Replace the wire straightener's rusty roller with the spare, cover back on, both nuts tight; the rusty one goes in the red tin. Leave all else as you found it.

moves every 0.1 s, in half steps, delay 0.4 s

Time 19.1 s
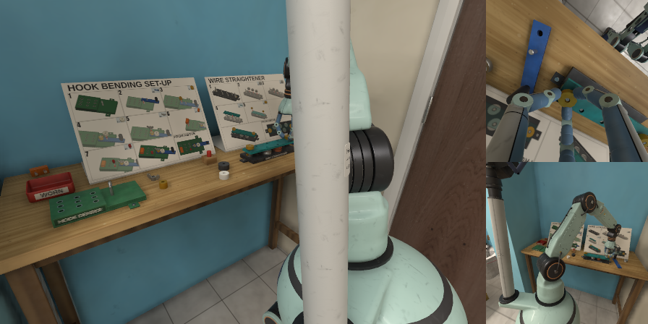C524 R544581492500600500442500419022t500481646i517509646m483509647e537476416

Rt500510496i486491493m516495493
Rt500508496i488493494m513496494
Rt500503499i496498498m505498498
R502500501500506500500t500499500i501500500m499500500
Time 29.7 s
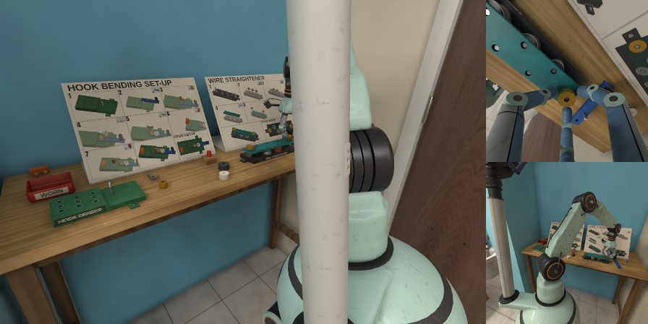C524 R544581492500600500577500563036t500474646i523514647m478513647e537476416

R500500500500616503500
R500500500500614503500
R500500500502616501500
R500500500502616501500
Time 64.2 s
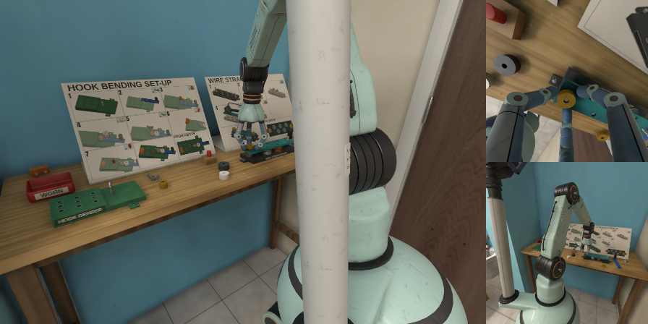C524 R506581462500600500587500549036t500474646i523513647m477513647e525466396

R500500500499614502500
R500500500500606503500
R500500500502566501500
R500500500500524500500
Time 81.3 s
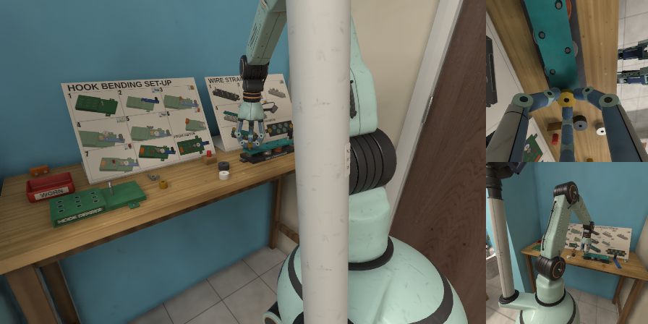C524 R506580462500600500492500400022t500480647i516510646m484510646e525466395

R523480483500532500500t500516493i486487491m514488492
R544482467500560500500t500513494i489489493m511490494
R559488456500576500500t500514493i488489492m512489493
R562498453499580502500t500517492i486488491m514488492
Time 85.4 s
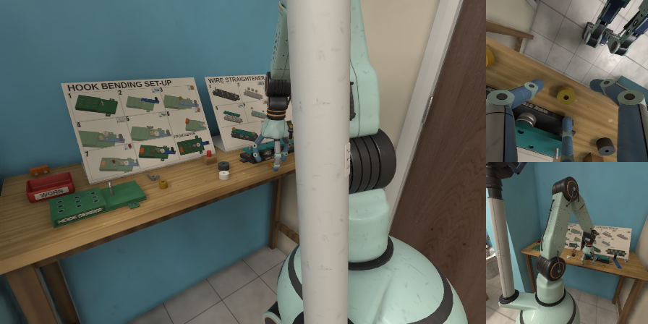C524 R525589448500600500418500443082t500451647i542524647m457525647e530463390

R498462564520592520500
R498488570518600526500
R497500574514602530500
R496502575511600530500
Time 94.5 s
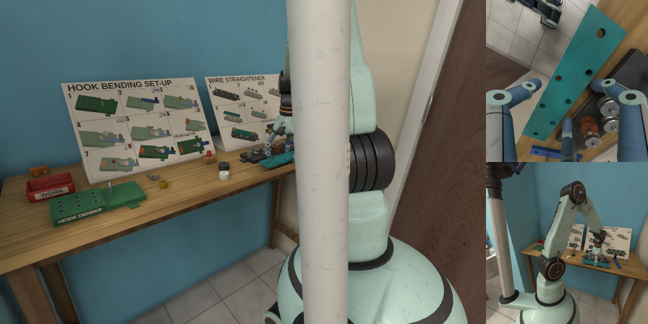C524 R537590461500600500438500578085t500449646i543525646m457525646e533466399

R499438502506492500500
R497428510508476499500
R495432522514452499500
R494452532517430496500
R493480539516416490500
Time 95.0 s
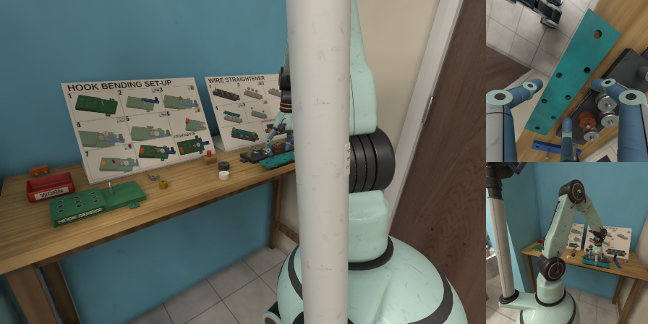C524 R537584461500600502436499577084t500450646i543525646m457525646e533463393

R490504542516416487500
R488514548515418486500
R489516543510436488500
R492512530507462492500
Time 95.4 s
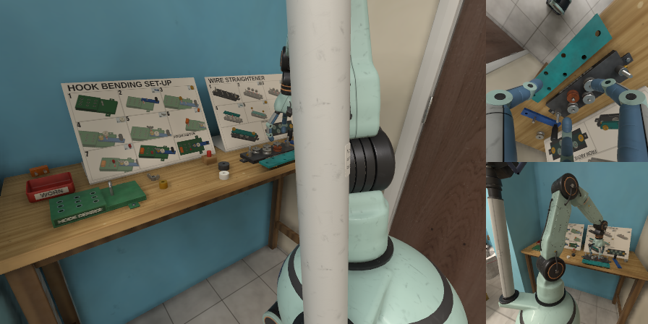C524 R535571467499599512411493544084t500450646i543525646m457525646e533461387

R497508516503482497500
R499504507
R500502503500498500500
R500500500
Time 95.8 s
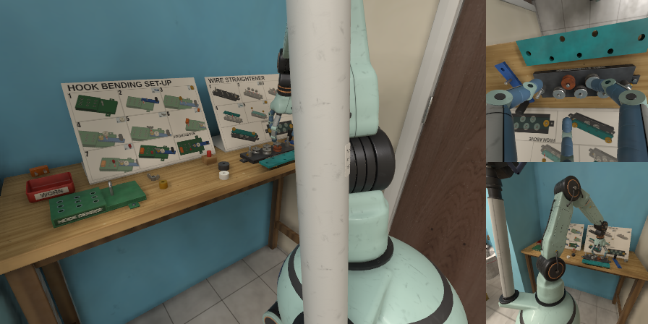C524 R533574476498598520400500491084t500450646i543525646m457525646e533463393

hold
hold
hold
hold
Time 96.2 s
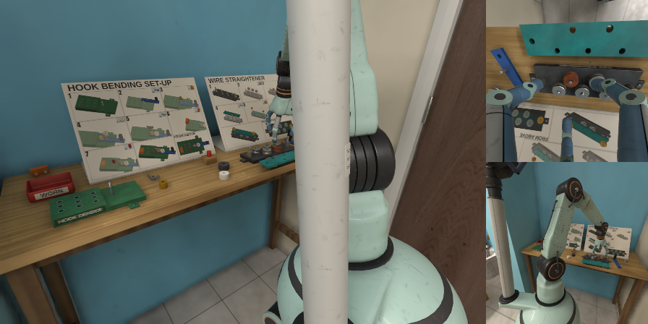C524 R533575478497598521401500486084t500450646i543525646m457525646e533464394

R500504500496500499500t500512500i490494500m510494500
R500510500490500499500
R499514502486500498500t500512500i490494500m510494500
R500516503484500497500t500512500i490494500m510494500
R500518503483500498500t500511500i490494500m510494500
R500518500483502498500t500503499i496498499m504498499
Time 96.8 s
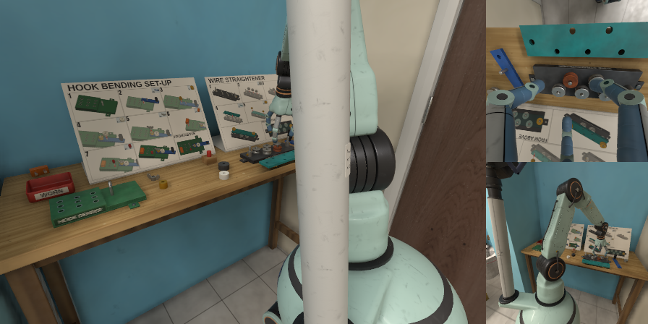C524 R533576478498599517401500486068t500459647i537521646m463521647e533465396

R500516500489500498500t500506499i492496498m508495498
R500514500490500499500t500501500i499500500m501499500
R500518500t500504499i496498499m505498499
R500524503t500500501i500500501m500500501
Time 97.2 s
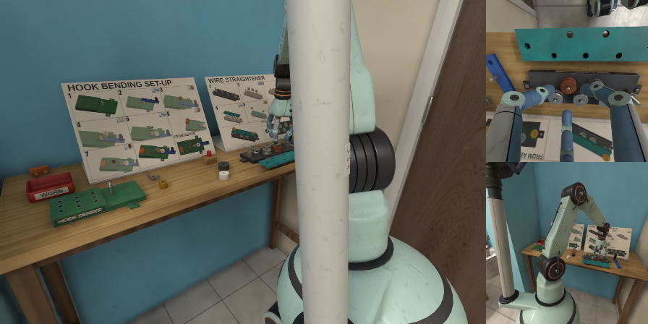C524 R533579478499600506401500486045t500470647i527515646m473515647e533467401

R500526500t500502500i498499500m502499500
R500524500t500498501i502501501m498501501
R500516500t500499501i501500501m499501501
R500514500
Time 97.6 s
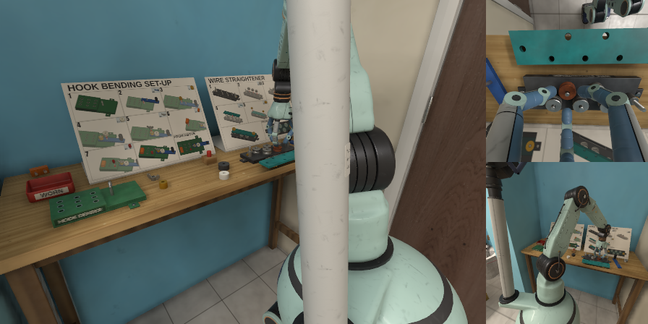C524 R533584478500600500401500486037t500473646i523513645m477513646e532471407

hold
R500504500
hold
hold
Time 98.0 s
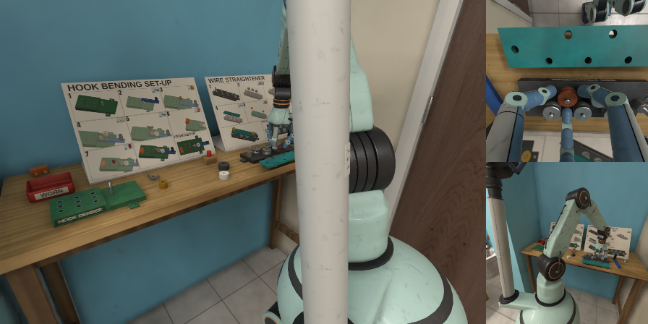C524 R533588478500600500401500486039t500472647i524514647m476514647e532472409

hold
Rt500507500i495498500m505497500
hold
Rt500507500i495497500m505497500
Rt500507499i495497500m505497500
Rt500504498i496497498m504497498
Rt500509496i490494495m510494495
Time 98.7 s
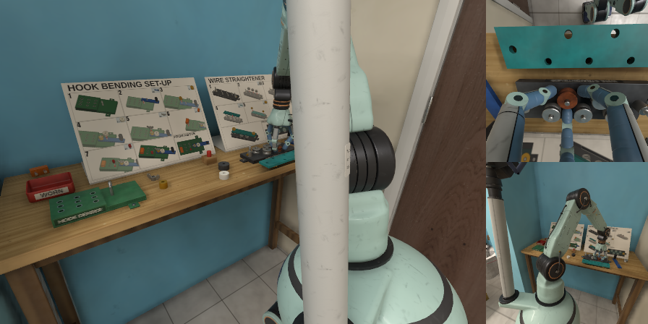C524 R533588478500600500401500486037t500474647i523513647m477514647e532472409

Rt500513493i484491491m516490491
Rt500514493i483490491m517490491
R500496500m517491491
R500488500t500513494
R500480500
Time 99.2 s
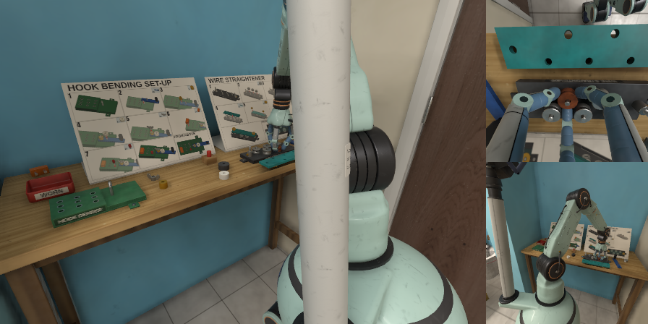C524 R533588478500600500401500486027t500480647i519511647m481511647e532472409

R498476499
R498472499
R500470500
R492460493
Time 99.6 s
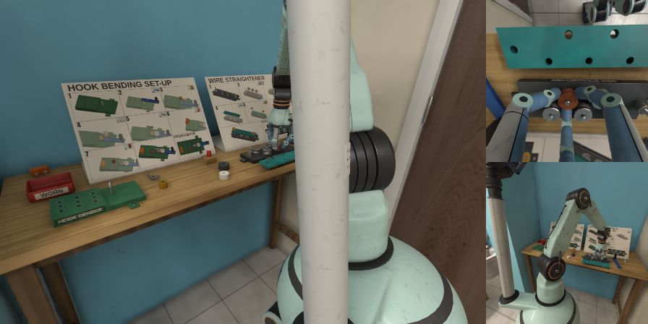C524 R533587478500600500401500486026t500480646i519511646m481510646e532472409

R479444482502500501500
R456446462506500505500
R429468439511500509500
R413486423512500510500
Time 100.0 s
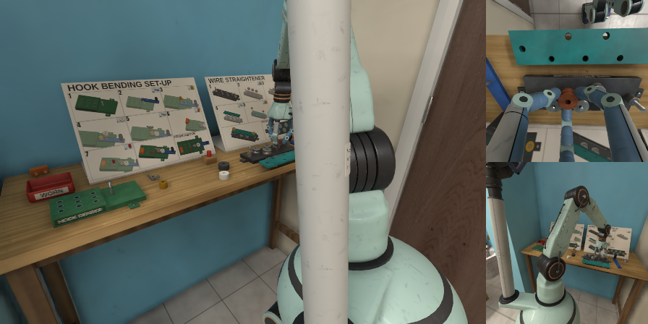C524 R533582478500600500401500486026t500480646i519511646m481510646e532470406

R407490418512498510500m517493491
R406492419512498510500
R406494419511500512500
R405494421509500511500
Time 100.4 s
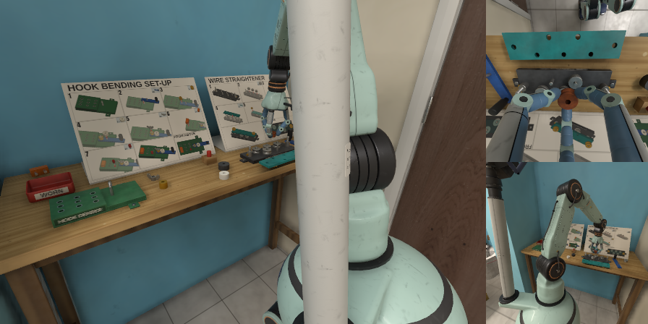C524 R521572467496600506401497486026t500480646i519511646m481510646e530462388

R400494423508500512500
R398494426505500512500
R395494429501498511500
R390494429499498510500
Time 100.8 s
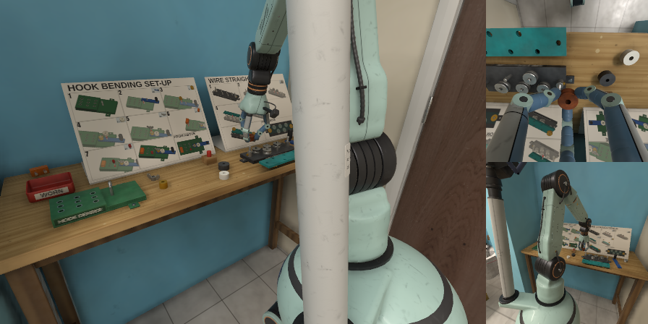C524 R501570450489598516401491485026t500480646i519511646m482511646e532458372

R388496431499498510500
R386498434497498510500
R386498436494498510500
R382498438491498511500
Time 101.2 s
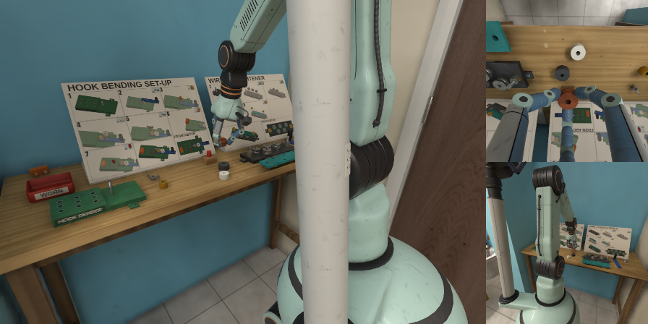C524 R481569436483597520402486485026t500480646i519511646m482511646e534457368

R382498441492498509500
R382500447493498508500
R386502452493498508500
R386502458492498506500
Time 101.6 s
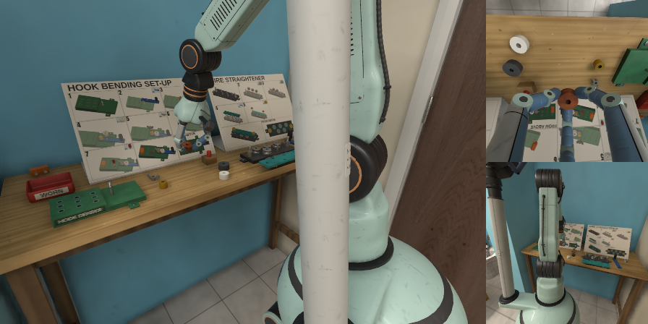C524 R457568421477596519403480484026t500480646i519511646m482511646e530458371

R384502461493498505500i483492491m516492492
R388506467495498503500
R389506473
R389508479496500502500
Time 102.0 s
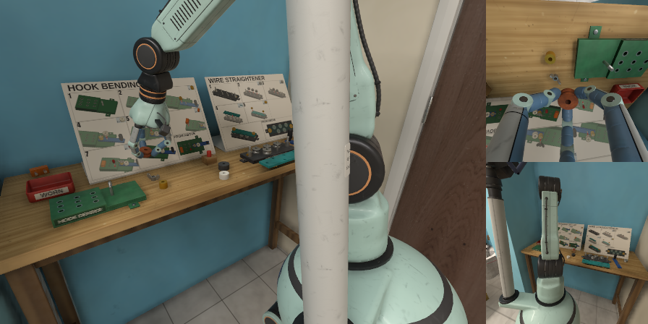C524 R429568408473595513405475485026t500480646i519511646m482511646e514463376

R390508484494500500500
R391508488
R391510488497498500500
R401516489497498497500
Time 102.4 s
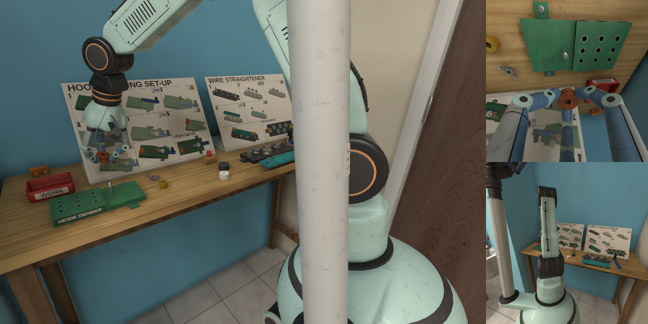C524 R405569401472595510405473485026t500481646i519512646m481511646e496472377

R416526494497500495500
R440534496498500493500
R474536496498500493500
R496528499498500496500
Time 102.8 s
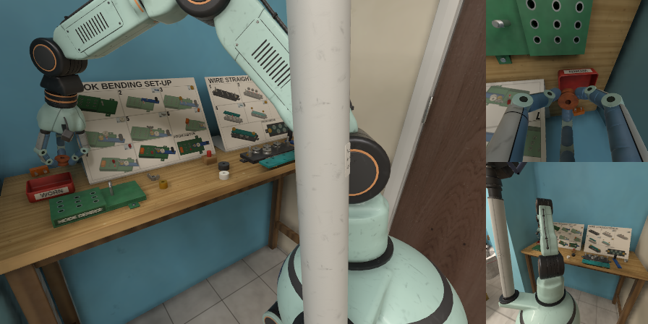C524 R384570398473596507405474485026t500481646i519512646m481511646e482484378

R502514501
R500504503500500500500
hold
R500500500
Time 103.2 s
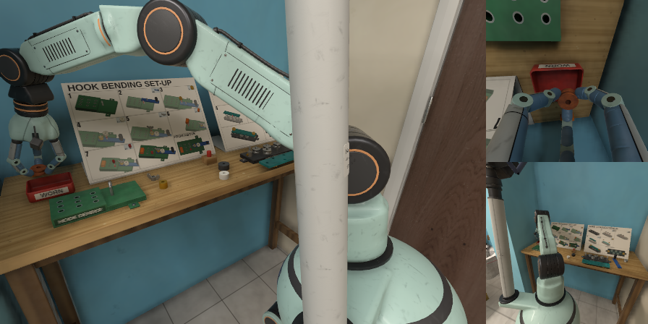C524 R371578396479598505403480486026t500481646i519512646m481511646e468501378

hold
Rt500512495i482491491m517493492
hold
hold
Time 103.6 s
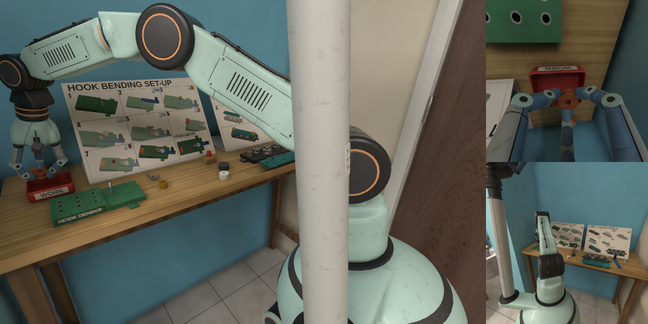C524 R371579396479598505403480486026t500481646i519512646m481511646e468501379

R502508504498500493500
R503518508498500487500
R503530508498502487500
R503536505498502490500
R502536504
R500534503500500497500
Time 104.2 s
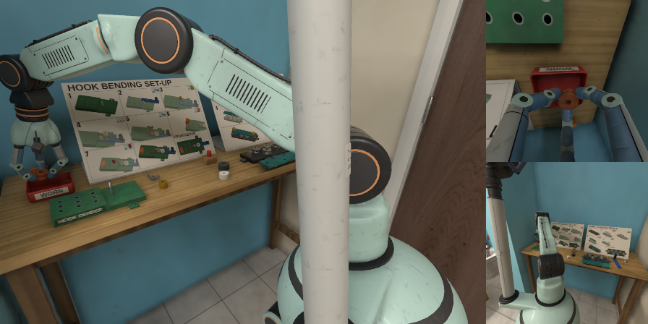C524 R372581397484599504402485486026t500481646i519512646m481511646e466505379

R500524500
R500516500
hold
hold
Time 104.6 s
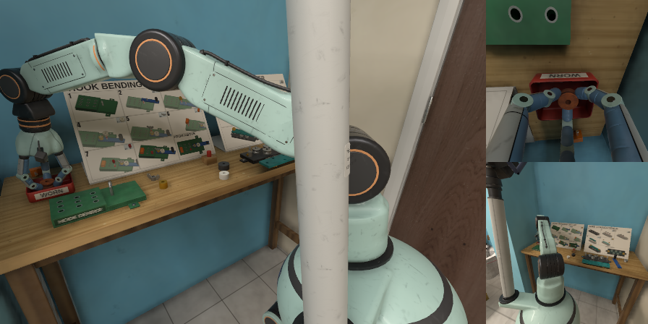C524 R372588398489599503401489487026t500481646i519512646m481511646e464510380

hold
hold
hold
R500504500t500506498i491495496m509496497
Rt500499500i499500500m501500500
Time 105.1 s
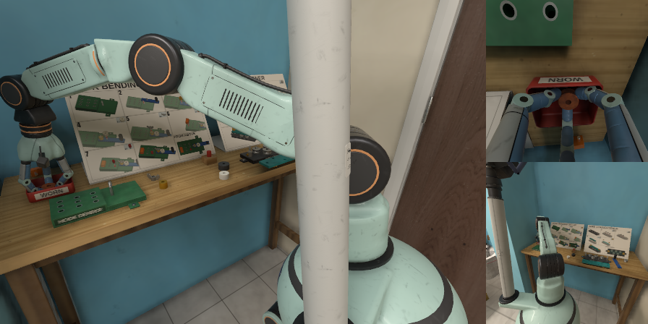C524 R372590398489599503401490487026t500481646i519512646m481512646e463512380

Rt500498500i502501500m498501500
Rt500495500i503501500m497501499
hold
R500502500
hold
Rt500496502i501501500m497501501
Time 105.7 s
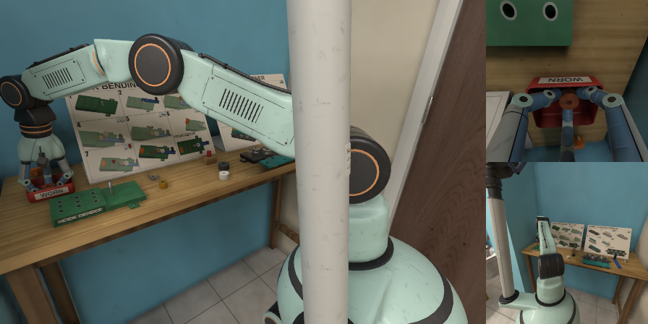C524 R372591398489599503401490487029t500481645i521514647m480513647e463512380

hold
Rt500495502m497502501
R500494500i501502500m497502501
R500480500t500495502
R502460501500500503500t500498501i501501500
R507440501502500507500t500499500i499499500m501499500
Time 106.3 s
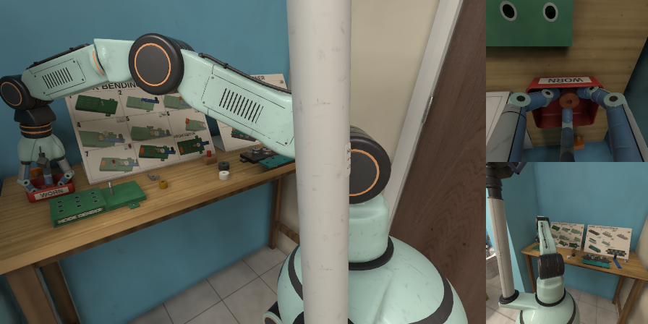C524 R372591398489599503401490487032t500479645i522513646m479513646e463512380

R523426501502500513500t500500499i499498500
R548422502504500517500
R580436505505500515500i500499500
R606462509505500512500
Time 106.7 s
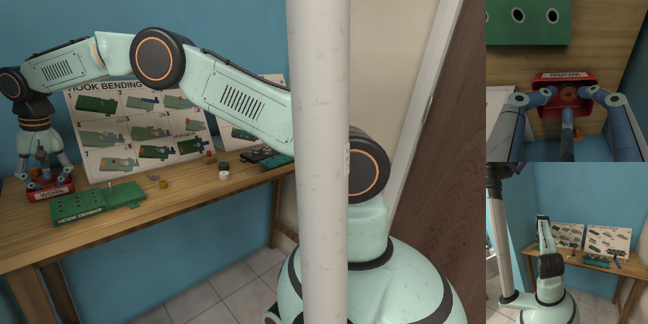C524 R373583398487599503402487487038t500474647i523515646m476514647e465507380

R618482509503500508500
R623490510505500504500
R623492516504502501500
R622492520504502501500
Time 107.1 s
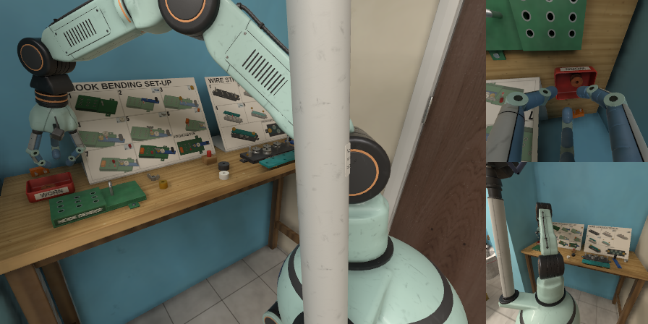C524 R389569400475597507404476486036t500474646i522513646m478513647e485481379

R624494530504502498500
R622496536505502497500
R618496543504504495500
R619496552505506494500
